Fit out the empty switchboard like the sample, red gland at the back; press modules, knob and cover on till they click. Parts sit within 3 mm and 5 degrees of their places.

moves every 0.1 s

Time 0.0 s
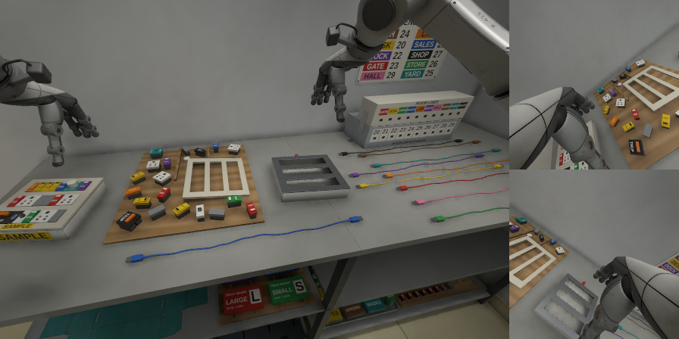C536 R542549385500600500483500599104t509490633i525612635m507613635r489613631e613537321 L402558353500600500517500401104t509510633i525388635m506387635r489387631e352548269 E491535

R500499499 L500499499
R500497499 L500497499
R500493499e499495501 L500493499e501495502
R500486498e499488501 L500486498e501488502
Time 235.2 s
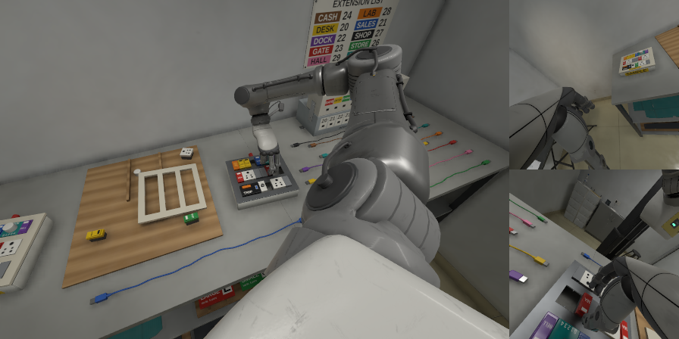C546 R510639390500600499528499404049t513517634i526583636m507583636r489546561e563551371 L342584172500600500580500440104t509510633i525388635m506387635r489387631e430493118 E448546

R511498474497500499500t498490500i499511500m500511500r500499507
R510500475497500499500t498490500i499510500m500510500r500499506e506491497
R508504483r500499505
R504506491t500497500r500499504
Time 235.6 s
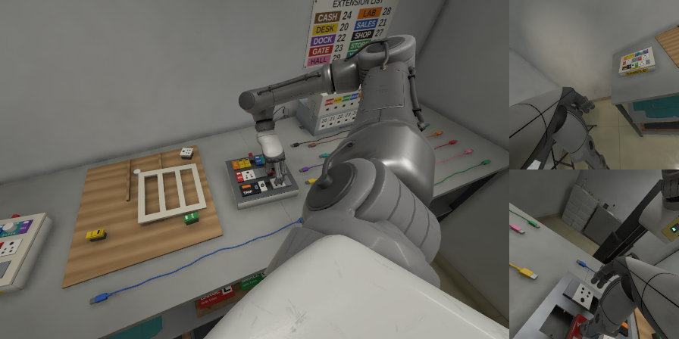C546 R514639381502600496528496404074t511506634i525596636m507595636r489544569e567547370 L342584172500600500580500440104t509510633i525388635m506387635r489387631e429493118 E448546

R501509496
R501510498
R501510499
R501512499
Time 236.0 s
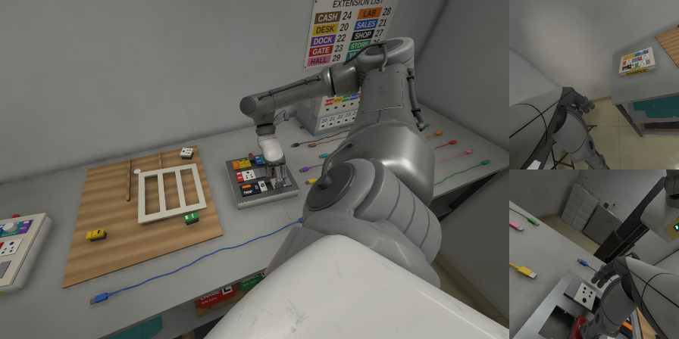C546 R515642380501600497528496404075t511504634i525596636m507596636r489544571e567548370 L342584172500600500580500440104t509510633i525388635m506387635r489387631e429493118 E448546

R501516499t500501500
R500519500
R500518500
R501514501t500502501
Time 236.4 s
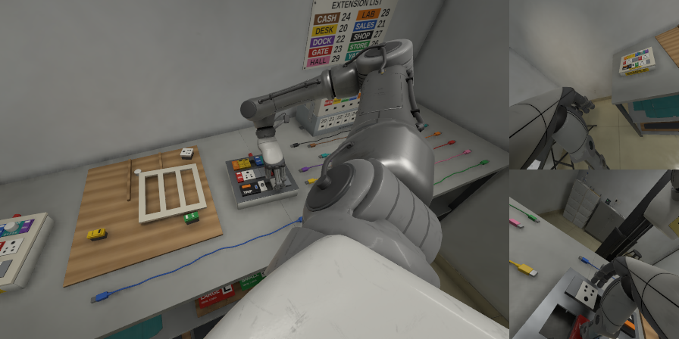C546 R514644381500600500527500404075t511505633i525596636m507596636r489544571e567549371 L342585173500600500580500440104t509510633i525388635m506387635r489387631e429493120 E448546

hold
hold
R501504501t500502501
R501494501
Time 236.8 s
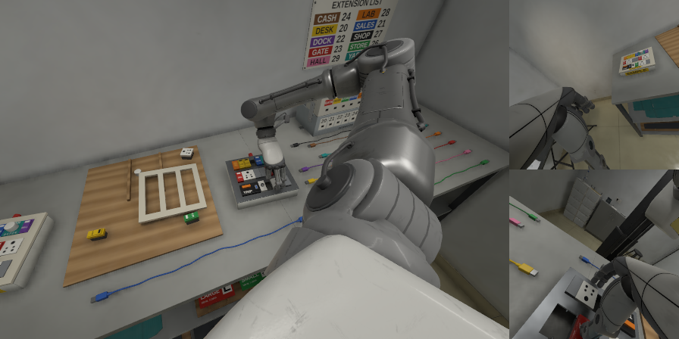C546 R514644381500600500528500404075t511505634i525596636m507596636r489544571e567549371 L342585173500600500580500440104t509510633i525388635m506387635r489387631e429493119 E448546

R500487502494505499500
R498483501497510500500
R494485501499515500500t500499500
R489489503500518500500
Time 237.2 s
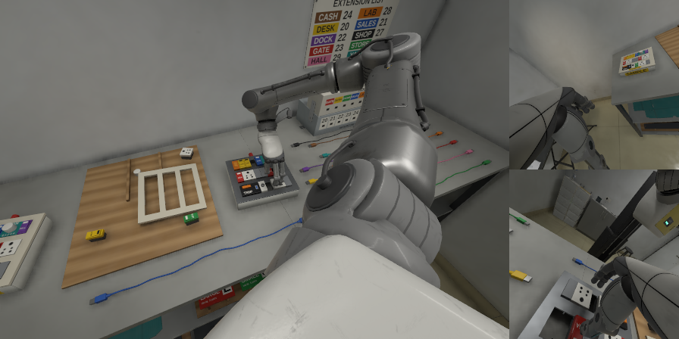C546 R513639381500600496516496401073t511507634i525596636m507596636r489544571e568546369 L342584172500600500580500440104t509510633i525388635m506387635r489387631e430493118 E448546

R482492508500520500500
R477493512500520500500
R471494514500520500500
R469495515500519500500
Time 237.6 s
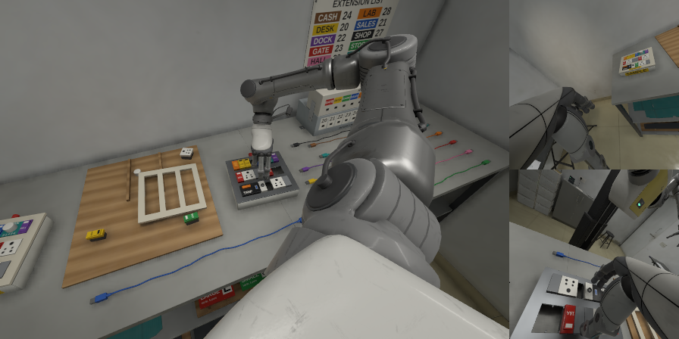C546 R504636385500600496487496401074t511506634i525596636m507596636r489544571e566547370 L342584172500600500580500440104t509510633i525388635m506387635r489387631e429493118 E448546

R465495517501519501500e485508507
R462496518501519501500e482510508
R459496519501520500500e480512508
R457498520501520500500e478514508
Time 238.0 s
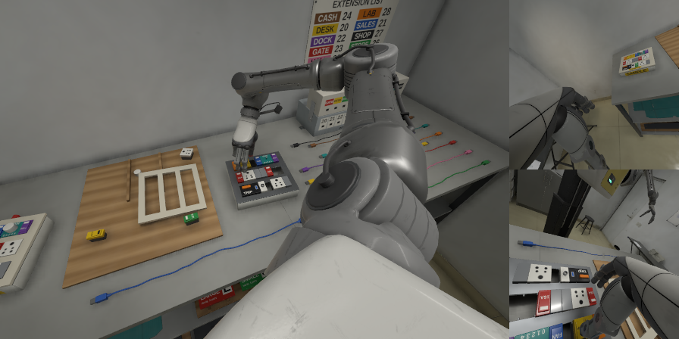C546 R488635393499600497460496408074t511506634i525596636m507596636r489544571e559552373 L342585172500600500580500440104t509510633i525388635m506387635r489387631e429493118 E448546

R455498521501520501500e476512508
R454498522501519501500
R454499522502519500500
R454500522502520500500
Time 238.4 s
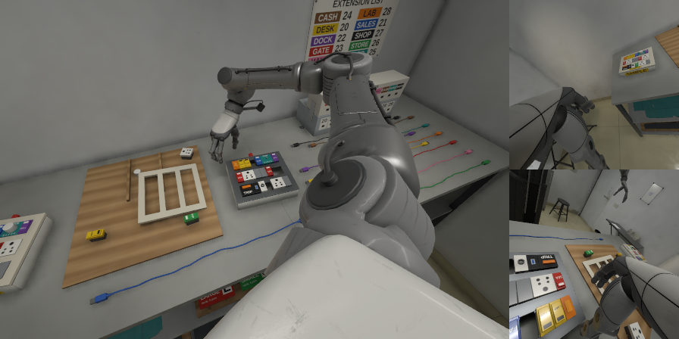C546 R469634402499600497437497422074t511506634i525596636m507596636r489544571e549557376 L342584172500600500580500440104t509510633i525388635m506387635r489387631e430493118 E448546

R454501522502520500500
R454501522501520500500e466509505
R456502521502520500500
R458503520502520500500
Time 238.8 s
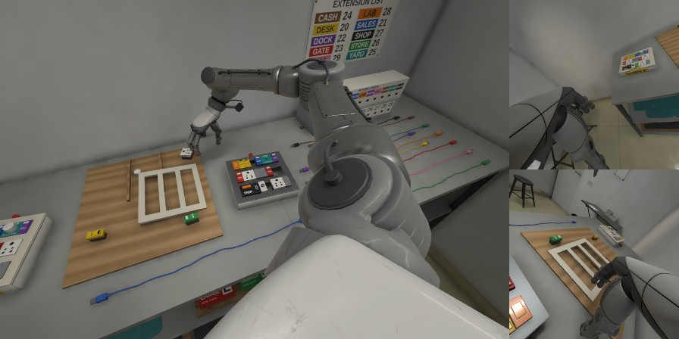C546 R451635411499600498418498443074t511506634i525596636m507596636r489544571e536561378 L342584172500600500580500440104t509510633i525388635m506387635r489387631e430492118 E448546

R461504519502519501500
R464504517502519501500
R467504516502520500500
R471505514501520500500e476501500
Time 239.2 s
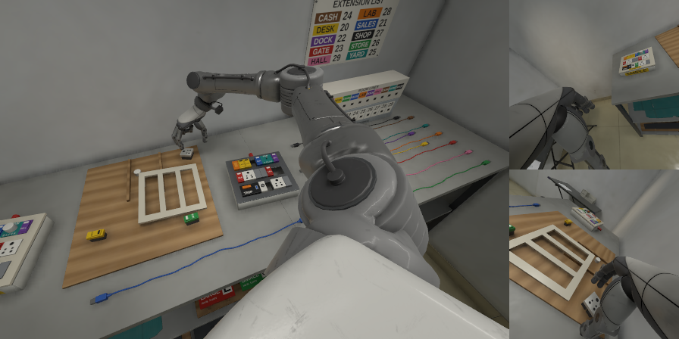C546 R435637419499600499405499468074t511506634i525596636m507596636r489544571e525564378 L343585172500600500580500440104t509510633i525388635m506387635r489387631e430492118 E448546

R476506512501520500500
R481507509502519500500
R486507506502517500500
R492507504501515500500
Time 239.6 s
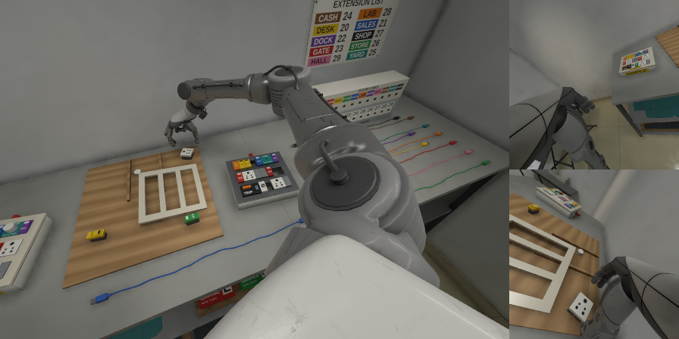C546 R426640423500600499400500494074t511506634i525596636m507596636r489544571e519564378 L343585172500600500580500440104t509510633i525388635m506387635r489387631e430492118 E448546

R497505502501512500500
R500503500501508500500
R501501499
hold
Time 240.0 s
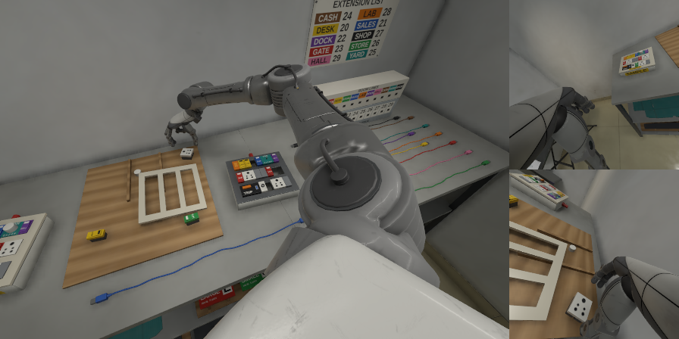C546 R425642423500600500400500507074t511506634i525596636m507596636r489544571e520563378 L343585172500600500580500440104t509510633i525388635m506387635r489387631e430492118 E448546

hold
hold
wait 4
R501509498t500502500i500498500m500497500
R501518498500501500500t501505500i500494500m500493500
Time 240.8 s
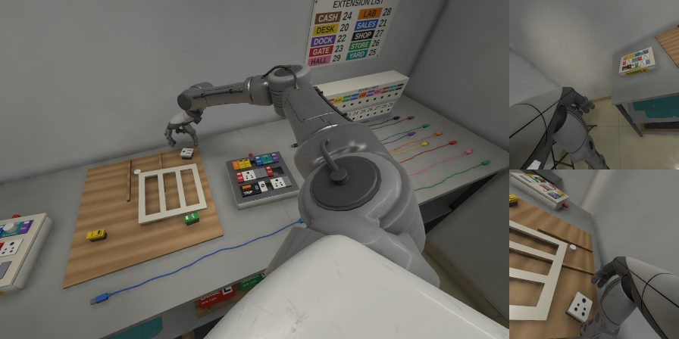C546 R425643423500600500400500507073t511506634i525596636m507596636r489544571e520564378 L343585172500600500580500440104t509510633i525388635m506387635r489387631e430492118 E448546

R502523498t501508500i500491500m500490500
R502520499t502510500i500490500m500489500
R501514499t502510500i500489500m500489500
R501508499t502510500i500489500m500495500
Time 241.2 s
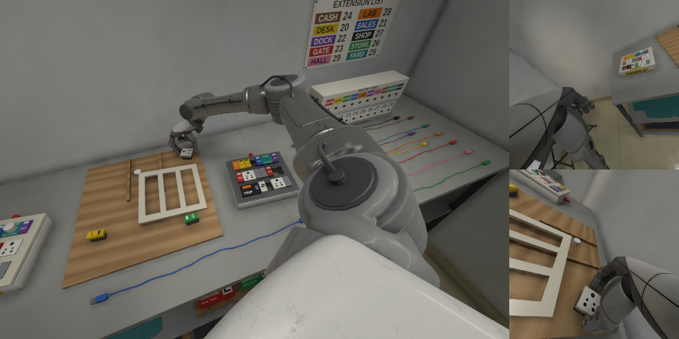C546 R425651423500600500400500508049t513517634i525584636m507582636r489544571e518569377 L343585172500600500580500440104t509510633i525388635m506387635r489387631e430492118 E448546

R501503499t501504500i500495500m500495500
Rt500498500m500499500
Rt500503499i500498499m500497499r500500499
Rt500508499i500496499m500496499r500500497
Rt501511498i500495499m500495498
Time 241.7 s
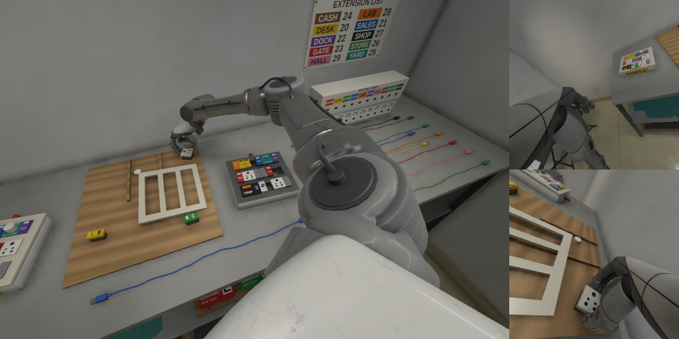C546 R425652423500600500400500508042t514520634i525578635m507579635r489544570e518570377 L343585172500600500580500440104t509510633i525388635m506387635r489387631e430492118 E448546

Rt500510498r500500497
Rt500511498i499493499m500493498r500500497
Rt500511499r500500497
R501497499t500511499r500500497
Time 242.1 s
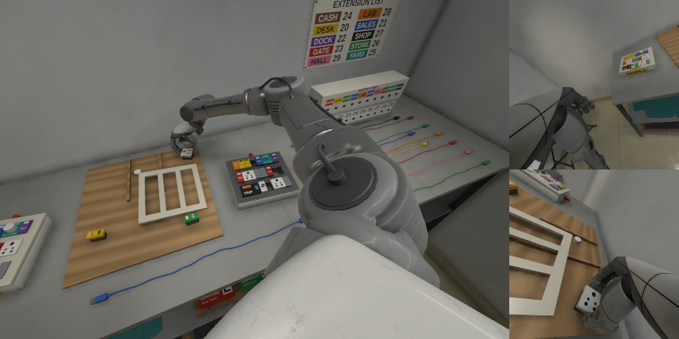C546 R425652423500600500400500508040t514521634i525577635m507578635r489544566e518570377 L343585172500600500580500440104t509510633i525388635m506387635r489387631e430492118 E448546

R501489499t500511498r500501497
R501479500t501512498i500495499m500495499r500501497e501487503
R502471500500503500500t501512498r500501497e507479503
R505468498500506500500t501512498e511477504
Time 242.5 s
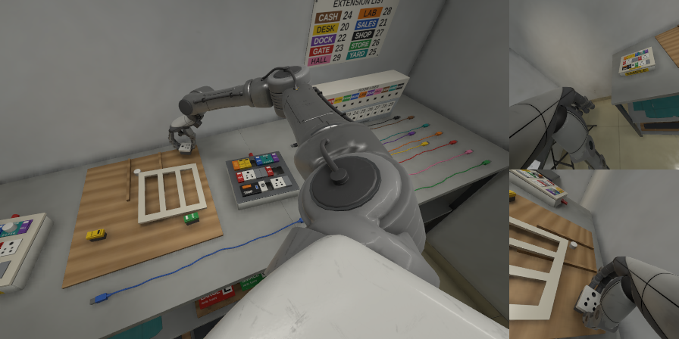C546 R426644423500600500401500510040t514521634i526577635m507578635r489545562e520564378 L343584172500600500580500440104t509510633i525388635m506387635r489387631e430492118 E448546

R513473496500511500500t501512498r500501498
R523480493500516500500t501512498
R536486488500519500500t501511498r500501499
R545488484500519500500t501511498
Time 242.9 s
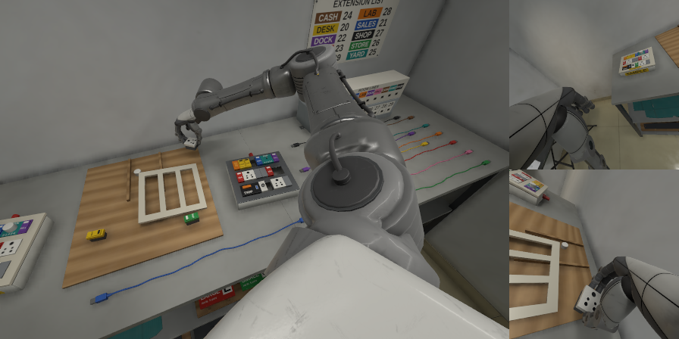C546 R436636420501600501405500532040t514521634i526577635m507578635r489546560e533554379 L343584172500600500580500440104t509510633i525388635m506387635r489387631e430493118 E448546

R551491482499517500500t501511498i499494499
R552492482499516501500t501511498
R553494482499515501500t501511498
R553496482500514500500t501511498
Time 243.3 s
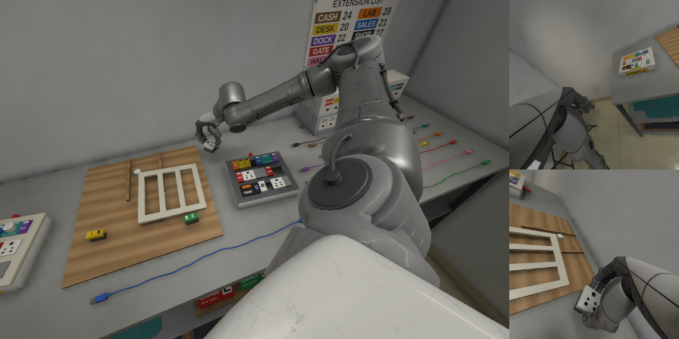C546 R457633413500600501415499552040t514521634i526577635m507578635r489546560e554549375 L342584172500600500580500440104t509510633i525388635m506387635r489387631e430493118 E448546

R554497483500514500500t501511498
R554498483499514500500t501511498
R553499482499513500500t501511498
R553499482499513500500t501511498
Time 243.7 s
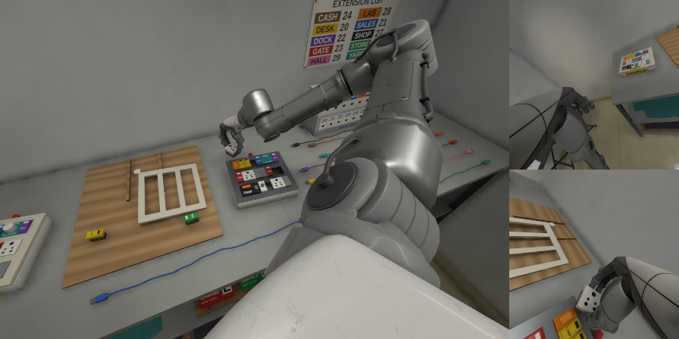C546 R479632406500600501426499567040t514521634i526577635m507578635r489546560e571541367 L342584172500600500580500440104t509510633i525388635m506387635r489387631e429493118 E448546

R553500482499514500500t501511498
R553501483499514500500t501511498
R553502483499515499500t501511498
R553503483499516499500t501511498
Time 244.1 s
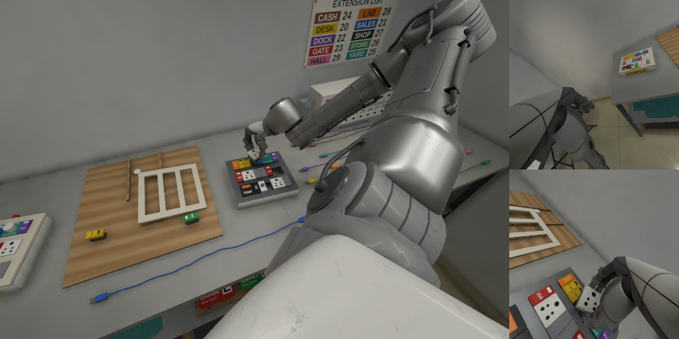C546 R500633399500600501442500581040t514521634i526577635m507578635r489546560e580529359 L342584172500600500580500440104t509510633i525388635m506387635r489387631e429493118 E448546

R550504483500518500500t501511498
R545505485500518500500t501511498
R534506489499517500500t501511498
R522506493499515500500t501511499m499494499
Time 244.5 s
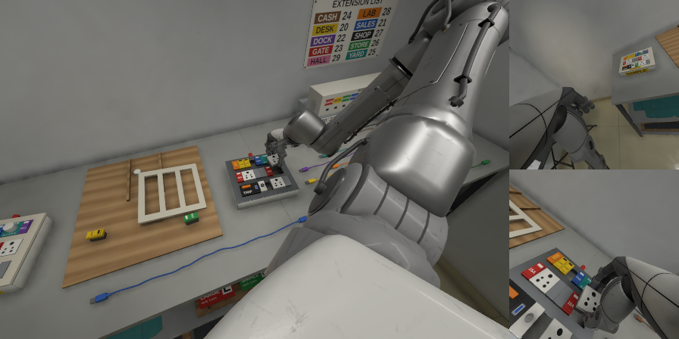C546 R516635394500600501463499593040t514521634i526577635m507578635r489546560e583520354 L342584172500600500580500440104t509510633i525388635m506387635r489387631e429493118 E448546

R512505496499512500500t501511499
R505504498500508499500t501512498
hold
R501500499500501500500
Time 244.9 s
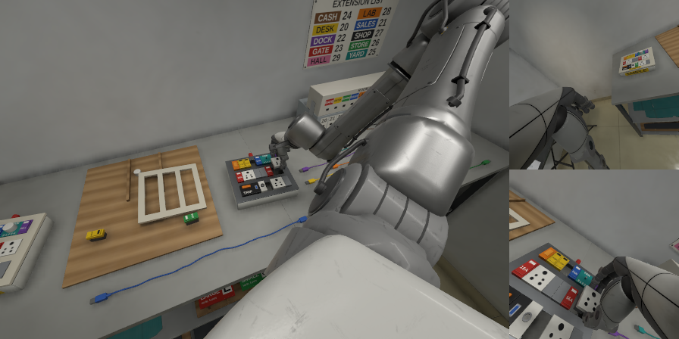C546 R518637393500600500472500596040t514521634i526577635m507578636r489546560e583521354 L342584172500600500580500440104t509510633i525388635m506387635r489387631e429493118 E448546

Rt501512498
R501499499500500500500t501512498
R500500500t501515498i499493499m500493498
R499505503496500499500t502523495i499489498m500489496r500500501
